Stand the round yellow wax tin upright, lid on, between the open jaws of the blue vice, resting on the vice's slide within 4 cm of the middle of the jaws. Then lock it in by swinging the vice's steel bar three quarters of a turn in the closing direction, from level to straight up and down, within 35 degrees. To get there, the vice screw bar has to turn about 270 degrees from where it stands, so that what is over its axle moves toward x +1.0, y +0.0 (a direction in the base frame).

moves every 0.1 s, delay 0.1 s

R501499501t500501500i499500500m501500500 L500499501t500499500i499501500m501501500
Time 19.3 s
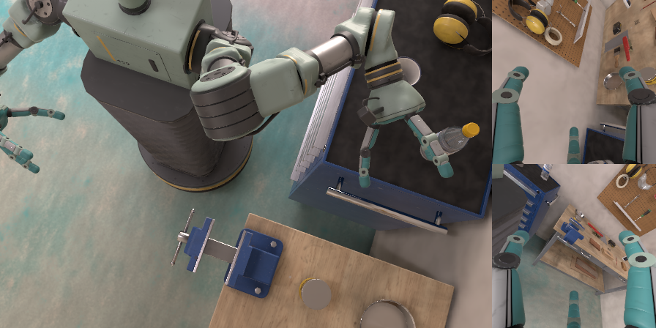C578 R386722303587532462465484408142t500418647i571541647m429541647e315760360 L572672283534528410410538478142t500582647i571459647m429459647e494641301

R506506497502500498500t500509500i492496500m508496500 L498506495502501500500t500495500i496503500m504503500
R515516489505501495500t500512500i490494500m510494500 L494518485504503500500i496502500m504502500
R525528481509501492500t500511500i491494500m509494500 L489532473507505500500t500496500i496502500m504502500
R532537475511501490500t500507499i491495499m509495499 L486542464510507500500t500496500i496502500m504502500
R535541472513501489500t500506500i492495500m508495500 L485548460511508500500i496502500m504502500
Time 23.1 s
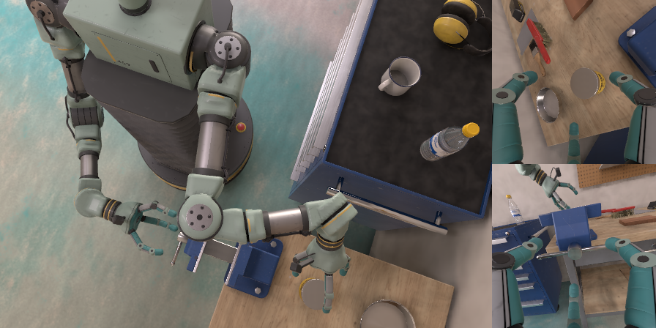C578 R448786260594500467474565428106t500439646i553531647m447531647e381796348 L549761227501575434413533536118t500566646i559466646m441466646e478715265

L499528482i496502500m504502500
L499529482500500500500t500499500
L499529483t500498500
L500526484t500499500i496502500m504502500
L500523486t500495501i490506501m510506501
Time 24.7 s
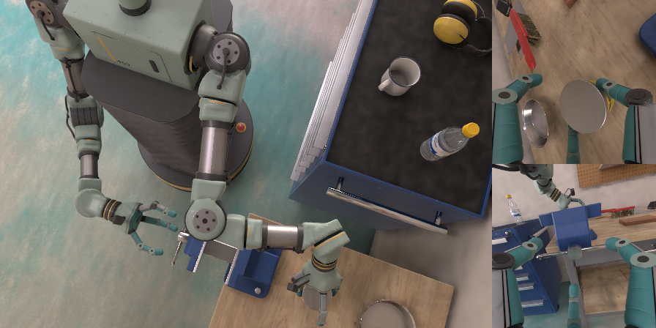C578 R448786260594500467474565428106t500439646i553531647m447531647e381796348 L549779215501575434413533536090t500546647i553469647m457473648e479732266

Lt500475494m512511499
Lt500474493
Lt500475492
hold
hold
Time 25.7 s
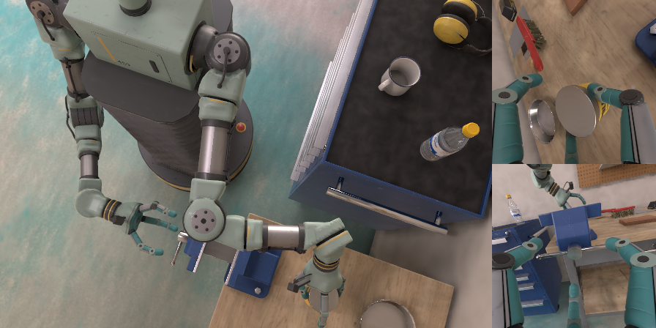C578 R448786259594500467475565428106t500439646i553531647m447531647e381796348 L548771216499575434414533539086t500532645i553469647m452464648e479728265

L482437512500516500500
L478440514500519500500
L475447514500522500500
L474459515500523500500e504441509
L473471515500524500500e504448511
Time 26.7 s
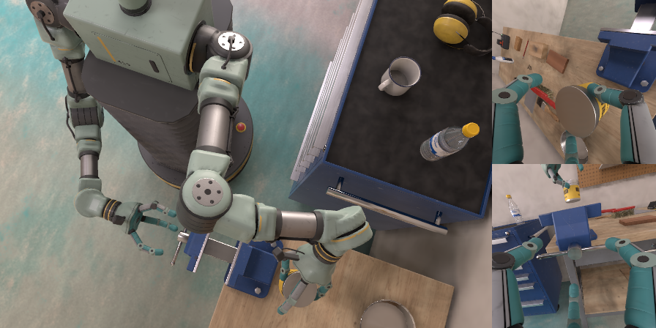C578 R448786260594500467475565428106t500439646i553531647m447531647e381796348 L527742226461575446452533581086t500531645i553469647m452464648e482684270

L474498515501523500500
L474498514501523500500
L473498514500524499500
L473498514500523500500
L473498514500523500500
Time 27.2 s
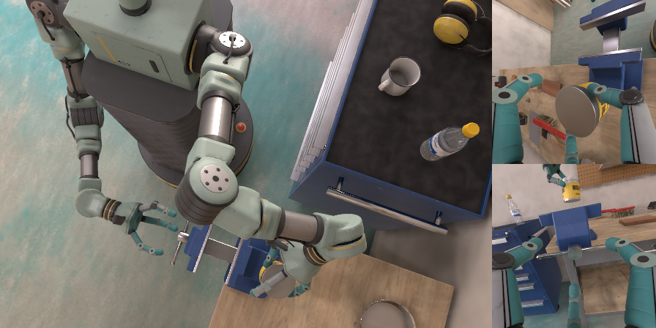C578 R448786260594500467475565428106t500439646i553531647m447531647e381796348 L515742232446575463483533593086t500531645i553469647m452464648e484675274

L473498515500523500500
L473498515500524500500
L472498514500524500500
L472498514500524500500
L472499514500523500500e495493505
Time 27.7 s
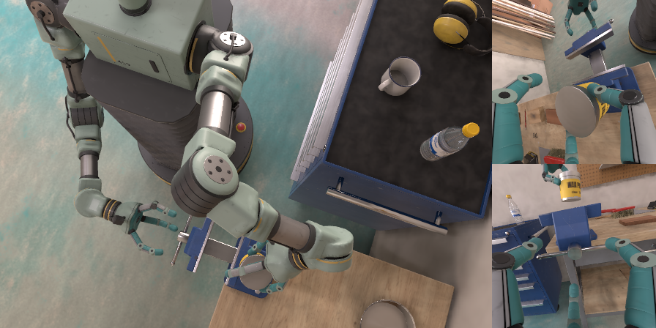C578 R448786260594500467474565428106t500439646i553531647m447531647e381796348 L502742239435575487519533592086t500531645i553469647m452464648e483668277

L472499514500523500500e494493505
L472498514500523500500e493494504
L472498514500523499500e491496504
L473498513500523500500
L474499513500522500500
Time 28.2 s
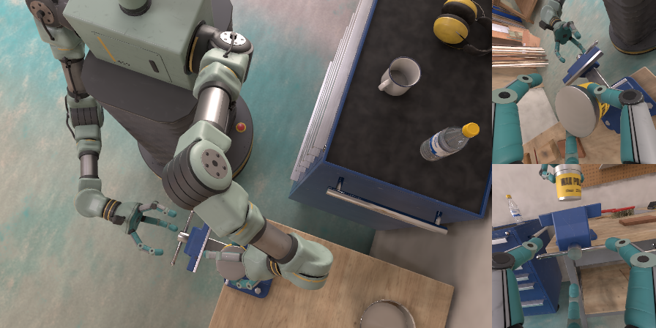C578 R448786260594500467474565428106t500439646i553531647m447531647e381796348 L491743245435575507547533582086t500531645i553469647m452464648e481665279

L478501511500518500500
L483503509499514500500
L490503506
L495501504
L499499503500501500500
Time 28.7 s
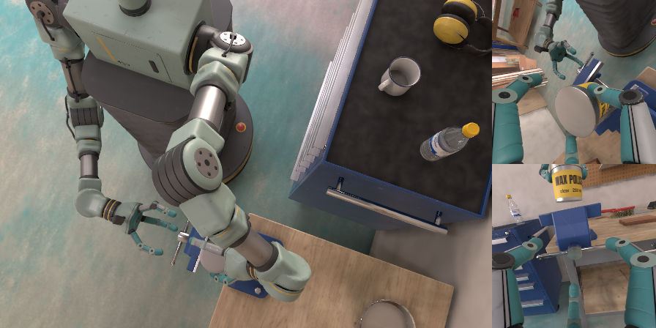C578 R448786260594500467475565428106t500439646i553531647m447531647e381796348 L484744248438575521564533570086t500531645i553469647m452464648e477665280

hold
hold
L500498503497500500500
L500499505495500501500
L501501508493500501500
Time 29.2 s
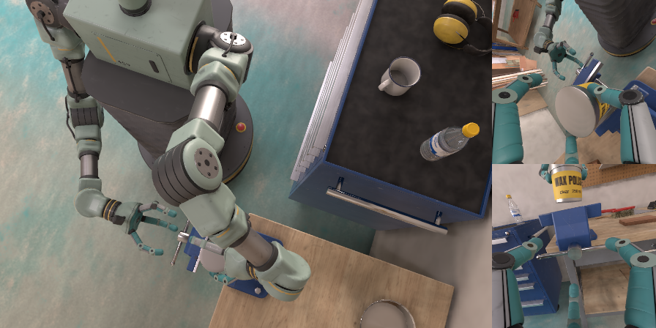C578 R448786260594500467475565428106t500439646i553531647m447531647e381796348 L484745249438575521564534569086t500531645i553469647m452464648e477665280

L501505509492500502500
L501515507493500501500
L500525504
L500533502
L500535501
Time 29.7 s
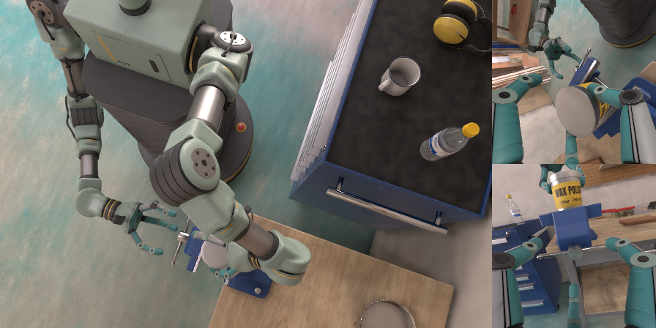C578 R448786260594500467474565428106t500439646i553531647m447531647e381796348 L484751251436576514563541565086t500531645i553469647m452464648e476666280

L500531501
L500525502e501520489
L499517502e502514492
L499512502
hold
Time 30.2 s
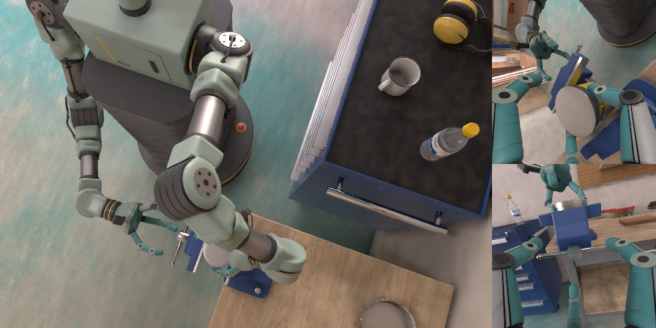C578 R448786260594500467474565428106t500439646i553531647m447531647e381796348 L484763251436576514563541566086t500531645i553469647m452464648e476675275

L500502502
hold
hold
Lt500517500m491495500
Lt500519500m490495499
Lt500520500m488493498
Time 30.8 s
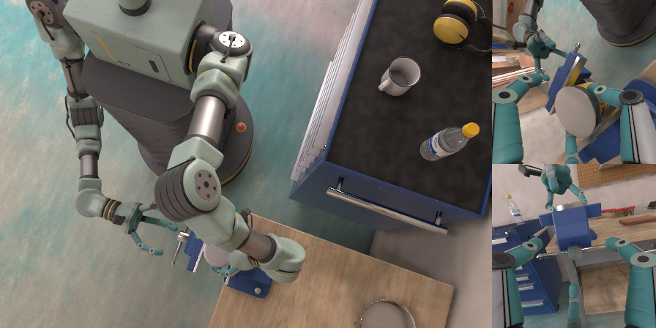C578 R448786260594500467474565428106t500439646i553531647m447531647e381796348 L484765251436576514563541565088t500533645i553469647m451463648e476676274

Lt500507500m491497498
L499499501t500498501m496503500
Lt500490502m499505500
Lm501503500
Lm501502500
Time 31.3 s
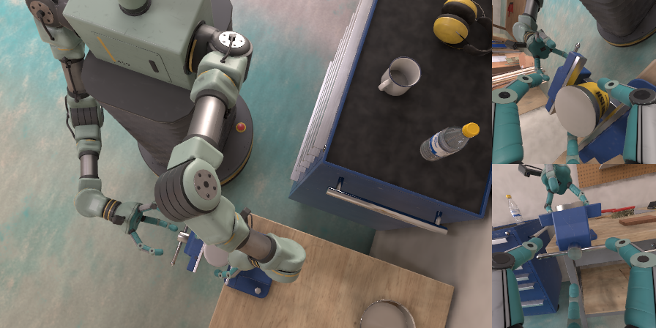C578 R448786260594500467474565428106t500439646i553531647m447531647e381796348 L484765251436576514563541566104t500546646i553469647m439461647e476676274

Lm500502500
hold
Lm499501500
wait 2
R507498499 L501494501
R514499496 L503488501
R521498494 L506478499
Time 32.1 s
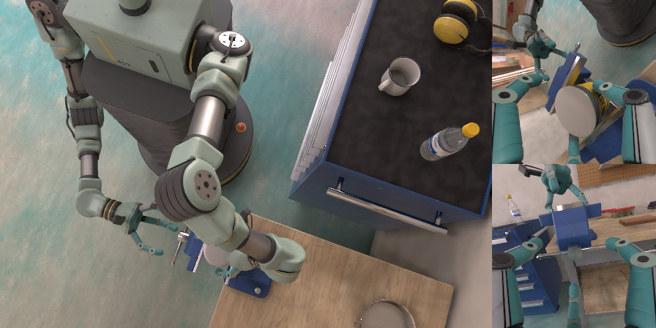C578 R448786259594500467474565428106t500439646i553531647m447531647e381796348 L484765251436576514563541565100t500541647i553469647m439464647e476676274

R523499493 L509471498
R522499493 L515461496
R519499494501500499500 L522456494
R512499497506500498500e503495492 L528454492
R506499499513500495500e498496494 L530457491
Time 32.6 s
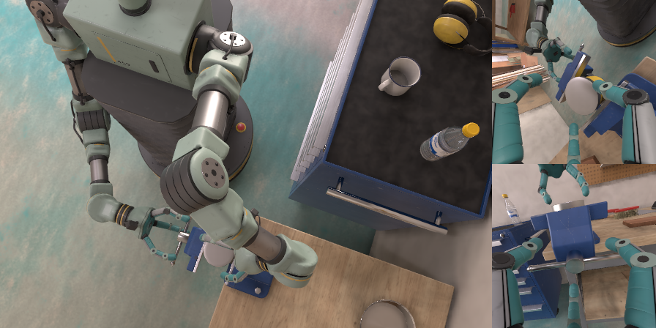C578 R458786256594500467475565428106t500439646i553531647m447531647e387794344 L489752249436576514563541565100t500541647i553469647m439464647e481668278

R500499501522500492500e498498497 L527463492
R499498501531500489500 L522471494
R499498501542500485500 L513482497
R500499501551500482500e501499498
R500501502558500480500
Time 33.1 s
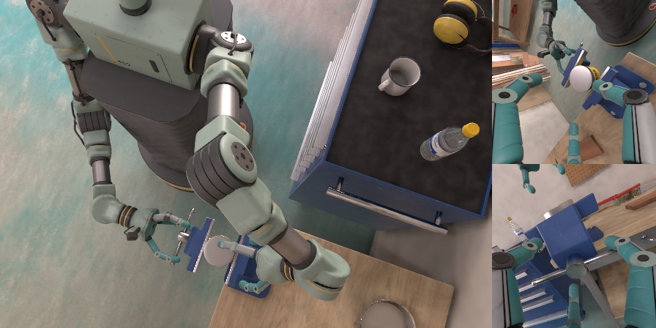C578 R459785255594500467484588455107t500439646i555527647m447531647e387793343 L500738245437576514564541565100t500541647i553469647m439464647e492662281

R500501502561500479500
R500500502562500478500i496504500e499499498 L499498501
R500499502562500478500i495504500 L499498502500500500500
R500499503561500478500 L499498502
R501499503561500478500i494505500e501499499
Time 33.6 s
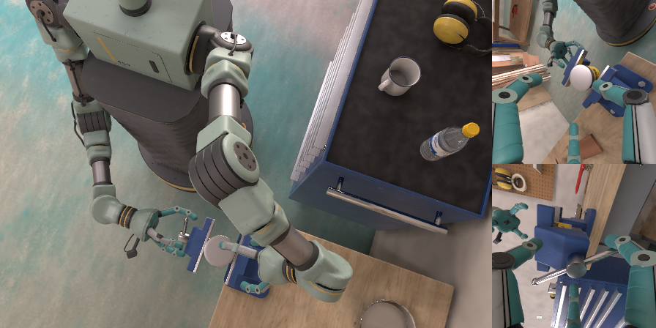C578 R459786255594500467514591539107t500439646i556527646m447531647e387793343 L501737245436576514563541566100t500541647i553469647m439464647e492662281

R501499503562500478500
R501499503562500478500i493506500
R501498503562500478500i493507500
R501498503561500478500e498498498
R501497503561500478500i494506500
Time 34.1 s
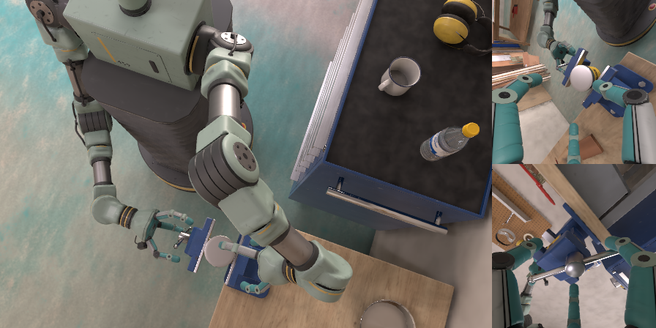C578 R460786255594500467533518593106t500439646i554529646m447531647e388794343 L501737245436576514563541566100t500541647i553469647m439464647e492662281

R500497503561500478500
R500497503562500477500e499498497
R500496503561500477500
R500497502561499478500
R500497502561499478500i498505500e499498496
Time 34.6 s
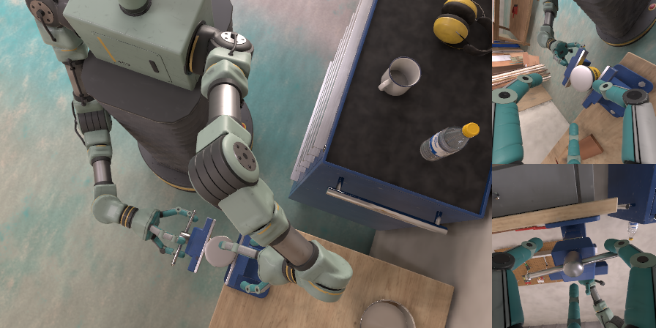C578 R460786255594500466524430567105t500439646i551531647m447531647e387793344 L501737245436576514563541566100t500541647i553469647m439464647e492662281

R500497501561499478500
R500497501561500478500i500505500
R500497501561500478500e500498497
R500498501560500479500i500505499
R499498501555500481500i500504499
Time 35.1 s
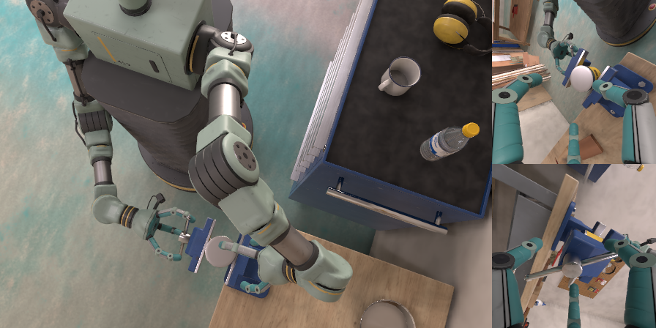C578 R460786255594500467495401485105t500439646i551531647m447531647e388793343 L501737245436576514563541566100t500541647i553469647m439464647e492662281

R499498500548500483500i501504499
R499498500538500486500
R499499500529500490500
R499499501517500494500i501503500
hold
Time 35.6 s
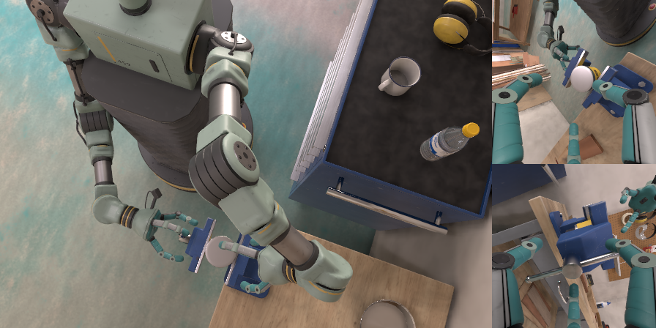C578 R460786255594500467475435428106t500439646i552532646m447531647e389793343 L501737245436576514563541566100t500541647i553469647m439464647e492662281

R499499502503500499500i500502500
Ri500501500
hold
Ri499500500
R499498501499500500500
R497498502497500501500i499499500
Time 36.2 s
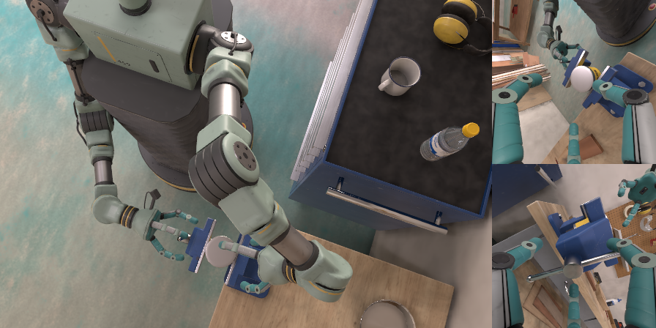C578 R460786255594500467473442423107t500439646i553533646m447531647e389793343 L501737245436576514563541566100t500541647i553469647m439464647e492662281

R493498503494500502500
R482498507493500502500i499499500
R471498512493500502500i500499500
R461499515494500502500i500499500
R459499517
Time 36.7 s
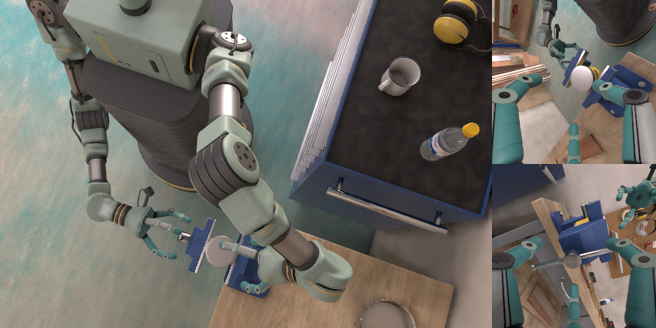C578 R454786257594500467475435428106t500439646i553531646m447531647e385794345 L501738245436576514563541566100t500541647i553469647m439464647e492662281

R463499515
R470498512498500500500
R481498507
hold
hold
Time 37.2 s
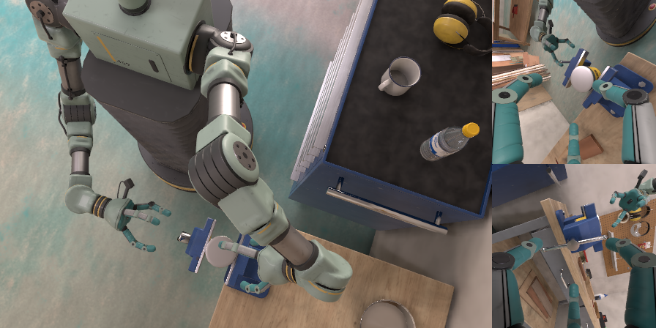C578 R440786262594500467476432431106t500439646i553531646m447531647e375796351 L501737245436576514563541566100t500541647i553469647m439464647e492662281

R499499502
hold
hold
hold
hold
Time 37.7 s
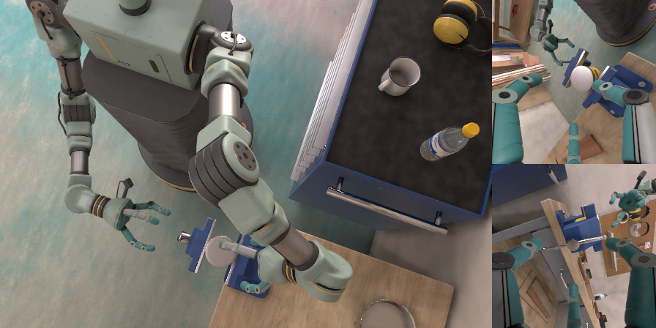C578 R440786262594500467476432431106t500439646i553531646m447531647e374796351 L501737245436576514563541566100t500541647i553469647m439464647e492662281

hold
hold
hold
hold
hold
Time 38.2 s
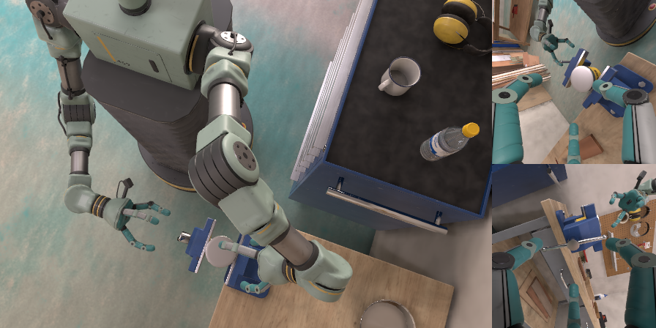C578 R440786262594500467475432431106t500439646i553531646m447531647e374796351 L501737245436576514563541566100t500541647i553469647m439464647e492662281

done
